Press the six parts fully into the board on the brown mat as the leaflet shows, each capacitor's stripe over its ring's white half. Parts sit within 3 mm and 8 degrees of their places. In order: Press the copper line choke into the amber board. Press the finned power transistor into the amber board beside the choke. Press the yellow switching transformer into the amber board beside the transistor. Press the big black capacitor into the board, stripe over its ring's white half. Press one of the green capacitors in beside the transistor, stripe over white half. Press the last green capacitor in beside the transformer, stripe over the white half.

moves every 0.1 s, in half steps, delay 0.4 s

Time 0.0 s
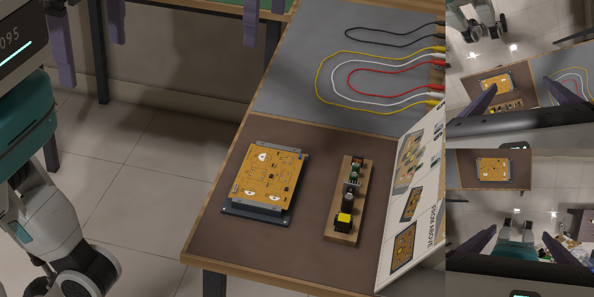C539 R453643484500600500458500409128e412588422 L523660542500600500541500591128e472599597

hold
B502500495
B508500482
B516500466
L504502495 B524499451
B529498440
R500500497 L501500496 B531498435
B530498434
R498500499 B528498439
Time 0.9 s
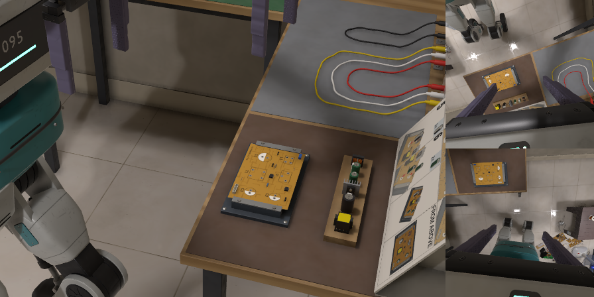C539 R455643477500600499452500412128e410588420 L529659530500600500548500588128e479599591

B524499448
L499500502 B518499461
B510500477
R499498504 L499498504
R501498506 L501498506
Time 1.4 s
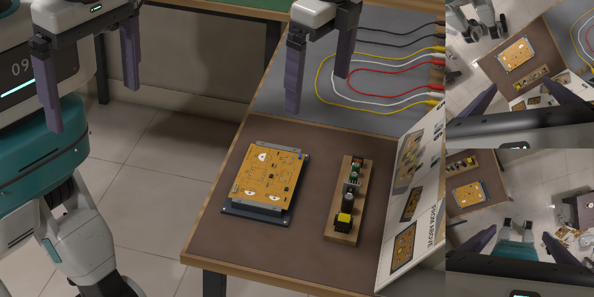C539 R458643452500600500432500426128e400588407 L542660486500600500567500574128e509599557

hold
hold
hold
hold
hold
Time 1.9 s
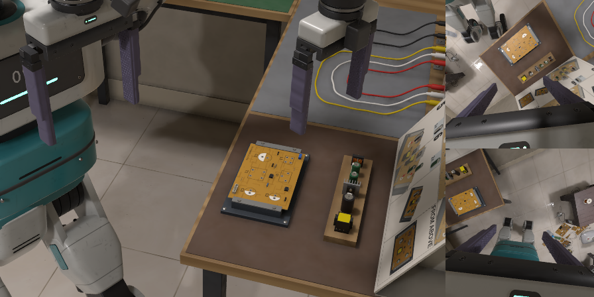C539 R458643447500600500428500430128e397588404 L544660476500600500571500570128e517599545

L505502506500506500460
L511508516500514500460
L523528533500526500460
L534552548500540500460
L539572558500548500460
L542582560500552500460
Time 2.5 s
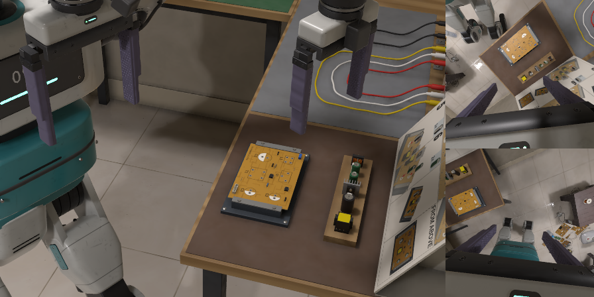C539 R458643446500600500428500430128e397588404 L544660476500600500573500569128e517599546

L544586561500552500460
L544586561500552500464
L544586561501554498500
L542586560501554498500
L541584559500550500500
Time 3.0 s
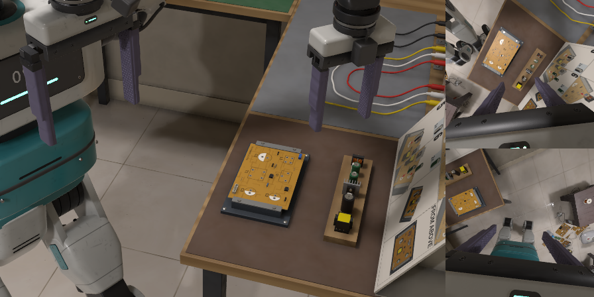C539 R458643446500600500428500430128e397588404 L553675489500600500593500537073e521610557

L537578553500546500500
L526556538501532498500
L515532519500518497500
L507514508
hold
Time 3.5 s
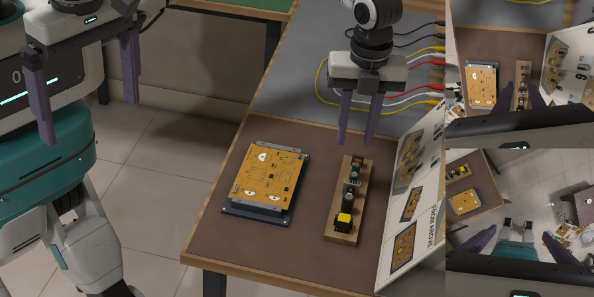C539 R458643446500600500428500430128e397588404 L565699506499600500599501488037e522625567

hold
hold
hold
L500514500500502500500
L500530500
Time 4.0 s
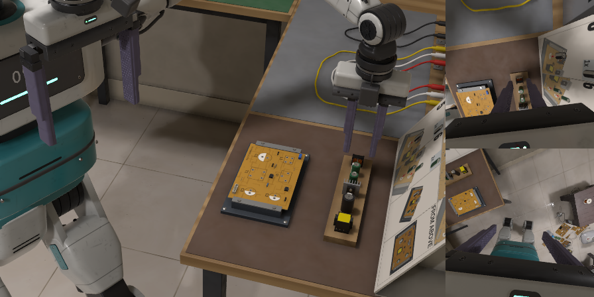C539 R458643446500600500428500430128e397588404 L569708512500600500596500472037e522629569

L500532500
L500524500
L500514500500500500500
hold
hold
L500498500500500500463
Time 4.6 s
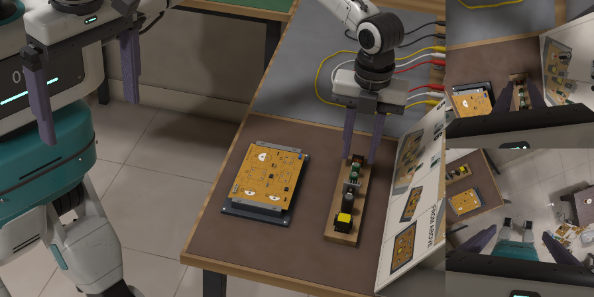C539 R458643446500600500428500430128e397588404 L569712512500600500596500471037e523630569

hold
hold
hold
hold
hold
hold
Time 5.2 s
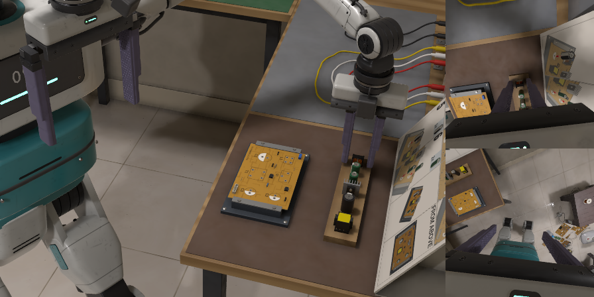C539 R458643446500600500428500430128e397588404 L569714512500600500596500471037e523630568

hold
L500486500
L498470499500502500500
L490456500500514500500
L479452501502528501500
L462468501502554501500
L443488499500576500500
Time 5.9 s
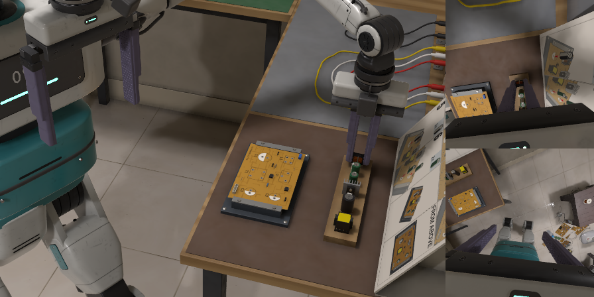C539 R458643446500600500428500430128e397588404 L569712512500600500596500471021e523630569

L433500502500588500500e485540536
L430500502502594501500
L430502499500596503500
L431502498499594502500
L434506500500590500500
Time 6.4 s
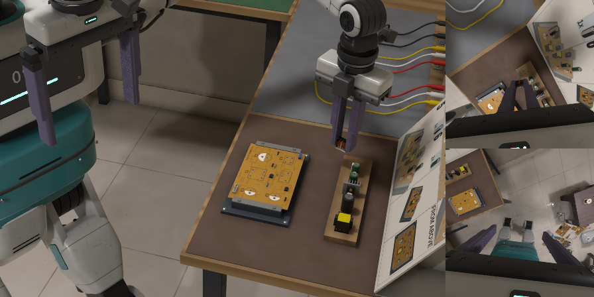C539 R458643446500600500428500430128e397588404 L559704511501600500571500430021e520631574

L442512501500580500500
L459516501500554503500
L479516501500530503500
L493510500
L498504499500502500500
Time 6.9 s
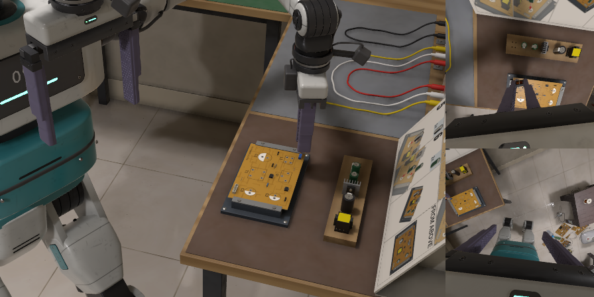C539 R458643446500600500428500430128e397588404 L540705512501600500491500400021e516641582

hold
hold
L500506500
L500514500500498500500
L498516499
L498516499
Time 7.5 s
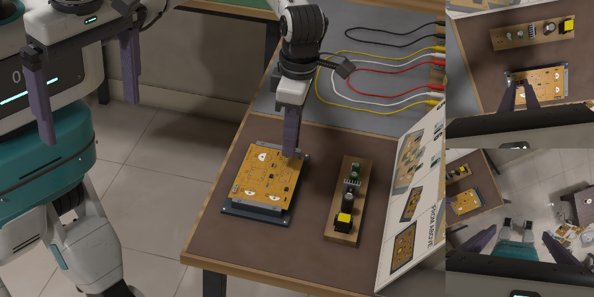C539 R458643446500600500428500430128e397588404 L536708512500600500471500404021e515644583

L500518500
L500522500
L500528500
L500530500
hold
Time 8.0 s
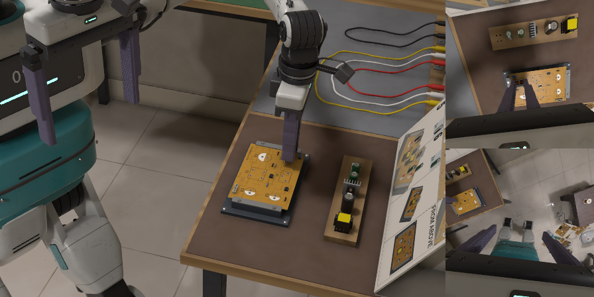C539 R458643446500600500428500430128e397588404 L536710512500600500472500404021e515644583

L500524500
L500512500
L500500500
L500496500
hold
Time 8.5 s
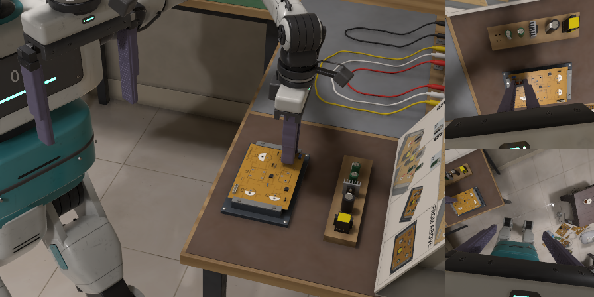C539 R457643446500600500428500430128e397588404 L536712512501600500471500404021e515644583

hold
hold
L500496500500500500512
hold
hold
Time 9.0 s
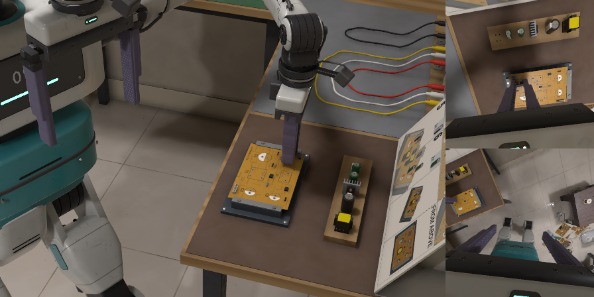C539 R458643446500600500428500430128e397588404 L536712512500600500471500404021e515645584

hold
hold
hold
hold
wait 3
L500490500
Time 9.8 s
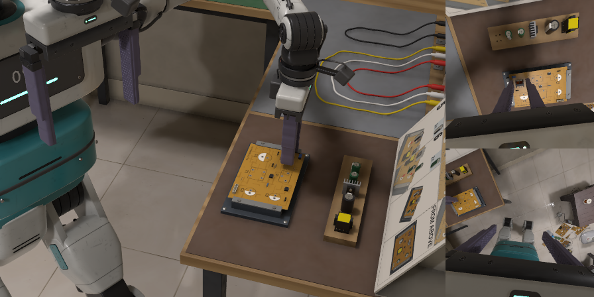C539 R458643446500600500428500430128e397588404 L536711512500600500471500404033e515645584

L501478498500498500512
L508474493500488500500
L517478488500472500500
L532488474500446500500
L545496464500424500500e524442458
L553500457500410500500e528444443
L555502454500406500500e526448439
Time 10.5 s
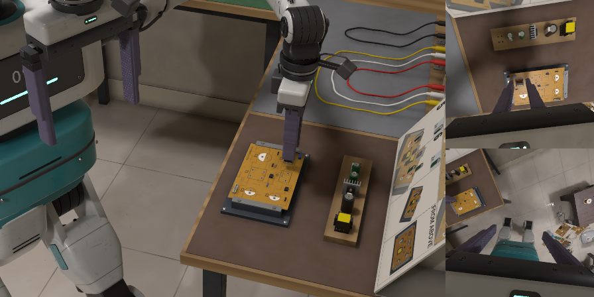C539 R458643446500600500428500430128e397588404 L537707511500600500475500403033e515643583

L556500452498404499500
L555498454498406499500
L552500459498410499500
L548502464500420497500
L534504475501446498500
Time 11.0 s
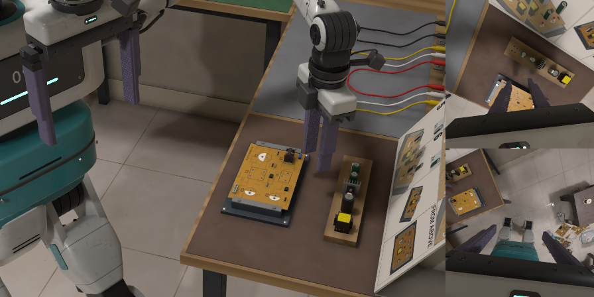C539 R458643446500600500428500430128e397588404 L549706501499600501545501411045e522628570

L518506486498470499500
L506504495498488499500
hold
hold
L500518500500500500500
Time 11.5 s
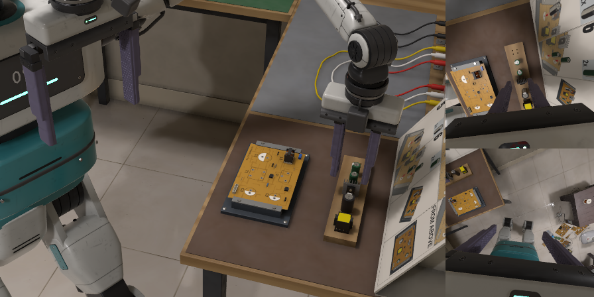C539 R458643446500600500428500430128e397588404 L562706491500600501594501466045e526620554

L500534500
L500536500
L500528500
L499516502
hold
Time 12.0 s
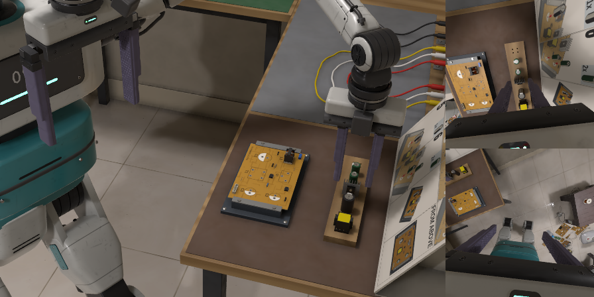C539 R458643446500600500428500430128e397588404 L563708490500600500596500471045e526621553

hold
L500498500500500500460
L500500500500500500460
L501500498500500500460
L500500500500500500464
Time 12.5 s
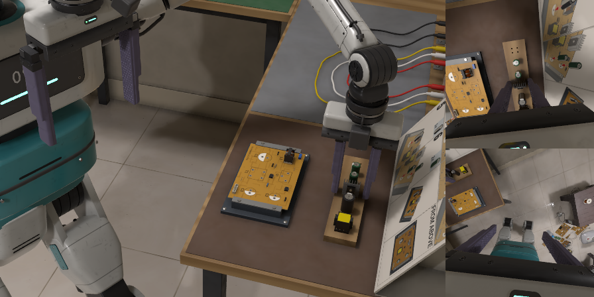C539 R458643446500600500428500430128e397588404 L563714490500600500596500471045e527622552

hold
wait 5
L500486500
L498470499500502500500
L492452501500512500500
L482442507500528500500
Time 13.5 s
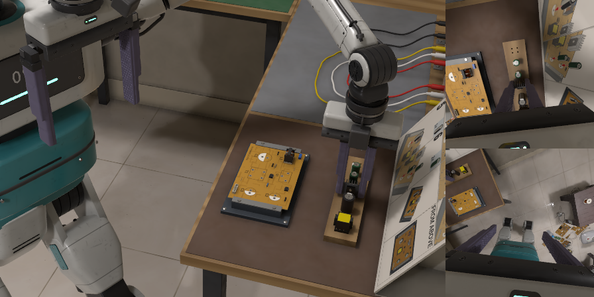C539 R458643446500600500428500430128e397588404 L563714490500600500596500471029e527622552

L465458513500554500500
L449484517502578501500
L441496518502590501500e491522541
L438498518500594503500
L440500520499596502500
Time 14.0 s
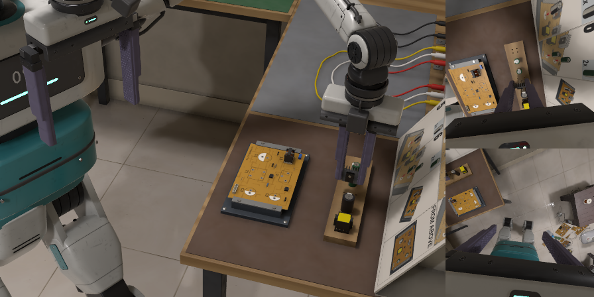C539 R458643446500600500428500430128e397588404 L561705491500600500592500461029e525620555

L440502520500594500500
L441514518500590500500
L448522516502580501500
L466524512502554501500
L482520507499530502500
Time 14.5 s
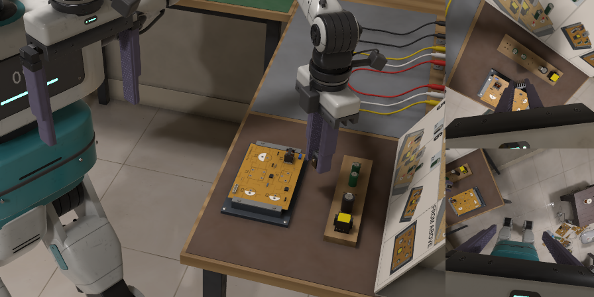C539 R458643446500600500428500430128e397588404 L545702496500600500533500406029e522625567

L492512501499512502500
hold
hold
hold
L500508500
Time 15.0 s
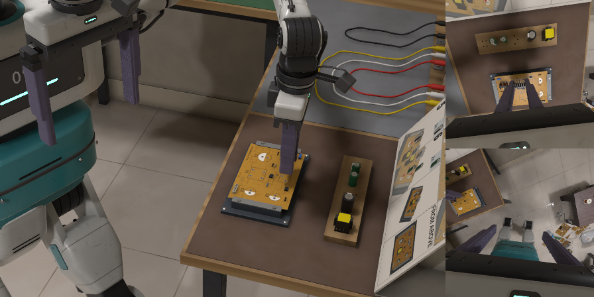C539 R458643446500600500428500430128e397588404 L534707499500600500472500404029e520630573

L500514500
L500516500
L500516500
L500518500
L500522500
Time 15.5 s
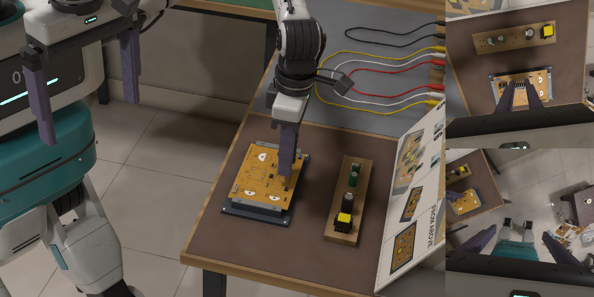C539 R458643446500600500428500430128e397588404 L533708499500600500471500404029e521631573

L500528500
L500530500
hold
hold
L500512500
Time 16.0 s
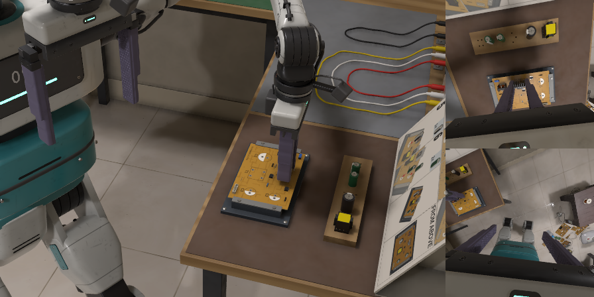C539 R457643446500600500428500430128e397588404 L533711499500600500471500404029e521631572

L500500500
L500496500
hold
hold
hold
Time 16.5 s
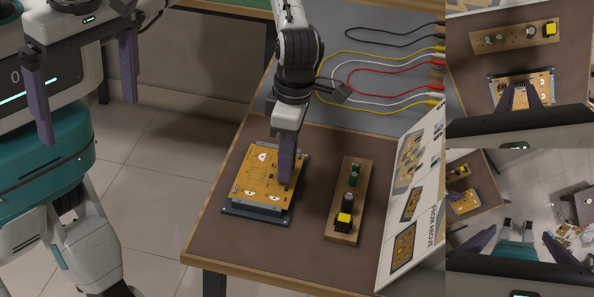C539 R457643446500600500428500430128e397588404 L533712499500600500471500404029e521631572

L498496499500500500512
hold
hold
hold
hold
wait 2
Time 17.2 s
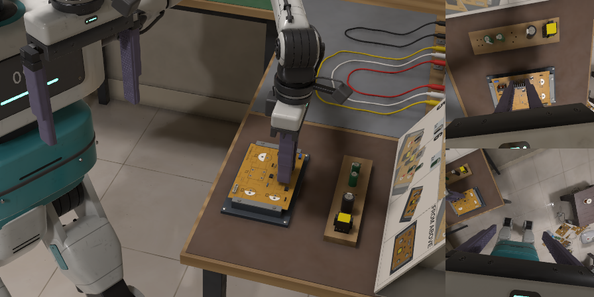C539 R458643446500600500428500430128e397588404 L533712499500600500471500404029e521631572

hold
L500486500
L500470500500500500506
L502466497500496500500e499496502
L507472490500486500500e503492492
L519484475500460500500e510476470
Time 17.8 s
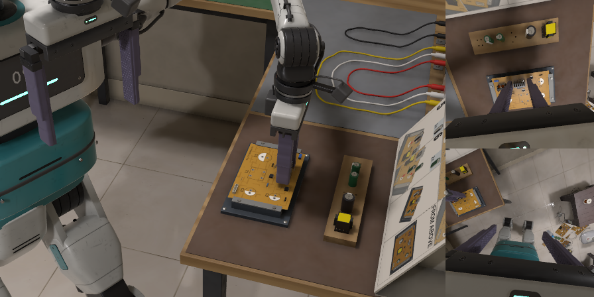C539 R458643446500600500428500430128e397588404 L533711499500600500471500404041e521631572

L534496455500434500500e518460443
L544500443500414500500e520454427
L550500435500402500500e519458419
L552500432500398500500e517468415
L552500432498398499500
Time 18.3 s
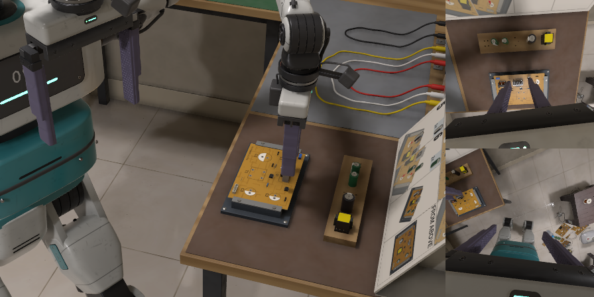C539 R458643446500600500428500430128e397588404 L535704496500600500486500401047e521628570

L550504435498400499500
L545508441498410499500
L532510459498438499500
L518512476498466499500
L509508492498484499500
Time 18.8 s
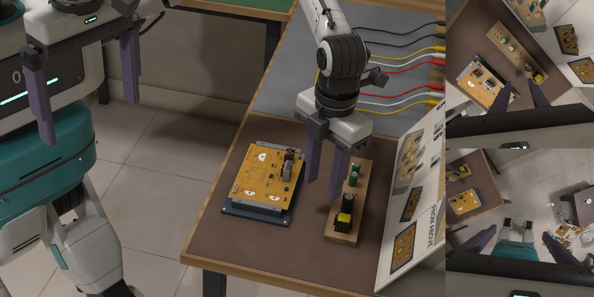C539 R458643446500600500428500430128e397588404 L549704479500600500569501428047e526617547

hold
hold
hold
L500518500
L500534500
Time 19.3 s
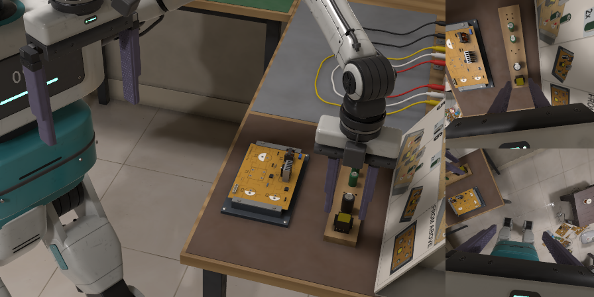C539 R458643446500600500428500430128e397588404 L556707469500600500596500472047e528617535

L500536500
L500528500
L500516500
hold
hold
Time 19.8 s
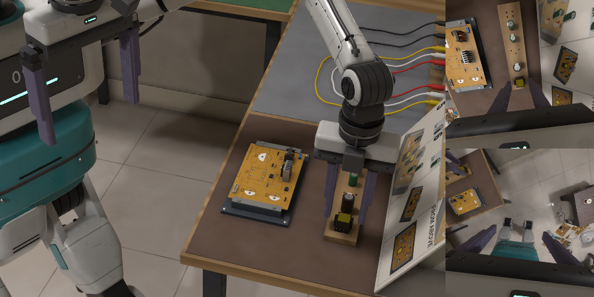C539 R458643446500600500428500430128e397588404 L556710469500600500596500472047e528618534

L500500500500502500460
L500500500500502500460
L500500500500500500460
hold
L500500500500500500466
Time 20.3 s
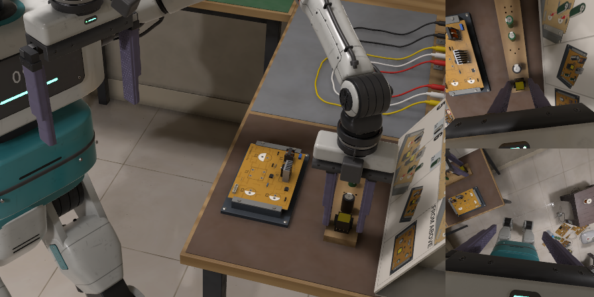C539 R458643446500600500428500430128e397588404 L556714469500600500596500471047e529619534

hold
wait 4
L500484500
L498464503500504500500
L486444512500518500500
L471434525500536500500
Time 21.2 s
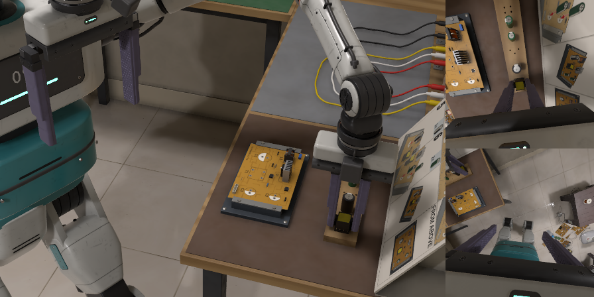C539 R458643446500600500428500430128e397588404 L556714469500600500596500471031e529619534

L448452546500564500500
L429482564502588501500
L421498573503600500500
L419500574502602501500
L416500574502602501500
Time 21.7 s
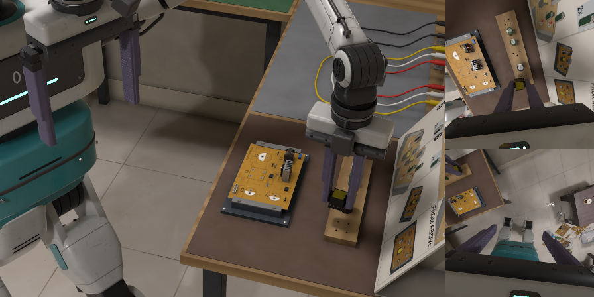C539 R458643446500600500428500430128e397588404 L552702473501600499588499452031e527615540

L419504574503600502500
L431516561503586502500
L448528546502566501500
L471532528502536501500
L489528512502514501500
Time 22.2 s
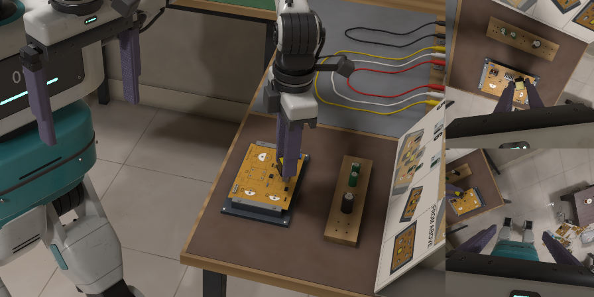C539 R458643446500600500428500430128e397588404 L530701493501600499512499401031e522622565

L498516503
hold
L500500500
hold
hold
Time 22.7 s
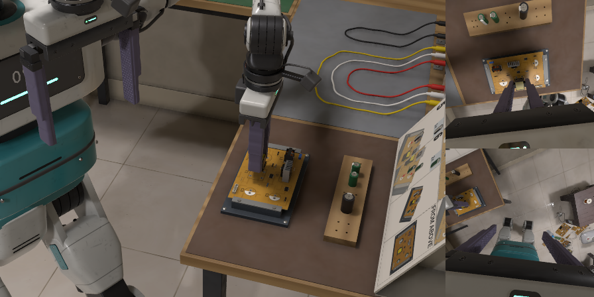C539 R458643446500600500428500430128e397588404 L520708501500600500470500405031e519633576

L501506498
L501514498
L500516500
L500516500
L500518500e502510501
L500522500
L500528500500500500500
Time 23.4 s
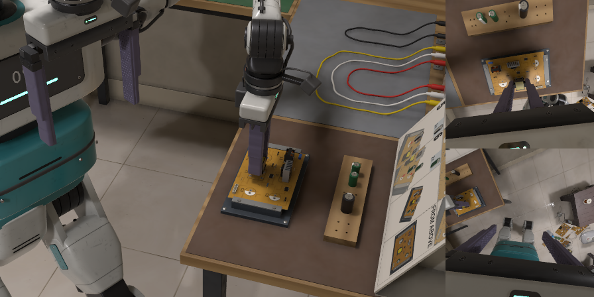C539 R458643446500600500428500430128e397588404 L520709501500600500471500404031e519632576

L500530500
L500528500
L500524500
L500512500
L500500500
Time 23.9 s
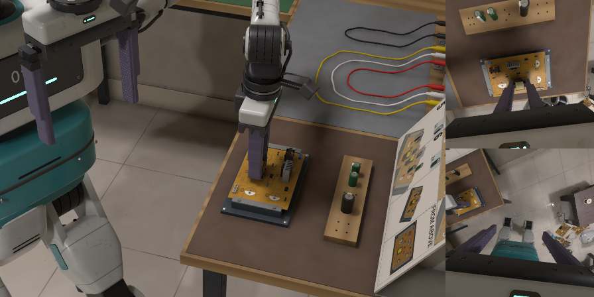C539 R457643446500600500428500430128e397588404 L520712501501600500471501404031e520633575

L500498500
hold
L500496500
hold
L500496500500500500512
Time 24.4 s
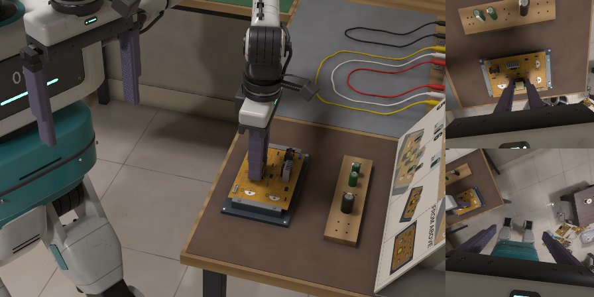C539 R458643446500600500428500430128e397588404 L520712501500600500471500404031e519634575

hold
hold
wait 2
L500502500
hold
hold
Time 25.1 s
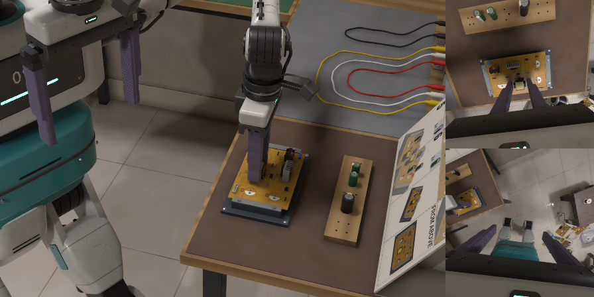C539 R458643446500600500428500430128e397588404 L520711501501600500471500404043e519633575

hold
L500486500
L504470498500500500494
L517466491
L535470481
L562482464
L588494451e522460441
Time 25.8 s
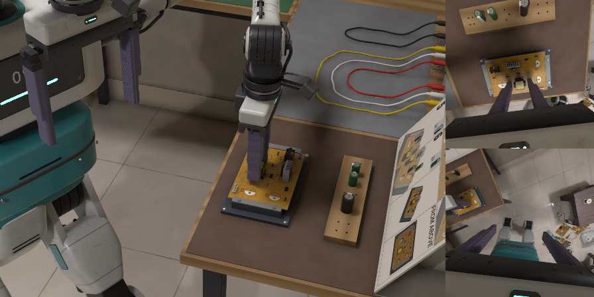C539 R458643446500600500428500430128e397588404 L520710501500600500471500404043e519633576

L601500446
L604502446
L598502447
L590506451
L564510466
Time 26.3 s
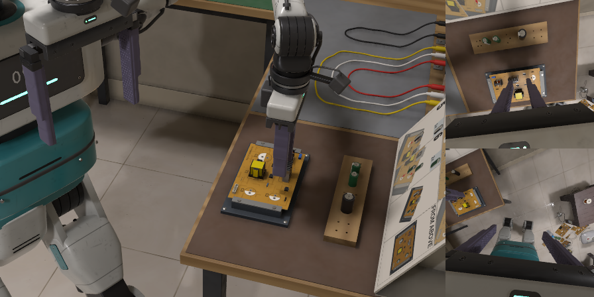C539 R458643446500600500428500430128e397588404 L534704494500600501471501404037e522625567

L535510481
L515506494
L506502499498498499500
hold
hold
